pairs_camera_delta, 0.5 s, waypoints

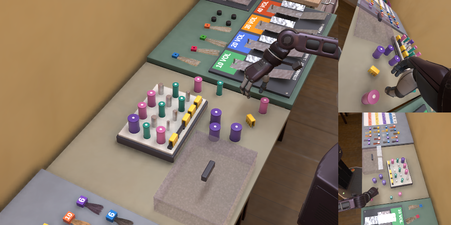R 275 -65 1429, -1 71 70, -93 26 -27, 35, tips 13 15 104, 20 63 105, 5 64 106, -8 34 55, -18 33 50. Base. Camera 1049, -1 -71 -70

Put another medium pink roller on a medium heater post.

position x=+41 y=+9 z=+16 rotation rx=+0.0 ry=-1.2 rz=-2.0 grip=-1 thumb thumb_x=+0 thumb_y=+0 thumb_z=+0 index index_x=+0 index_y=+0 index_z=+0 middle middle_x=+0 middle_y=+0 middle_z=+0 ring ring_x=+0 ring_y=+0 ring_z=+0 little little_x=+0 little_y=+0 little_z=-1 | base forward=+0 left=+0 turn_left=+0.0
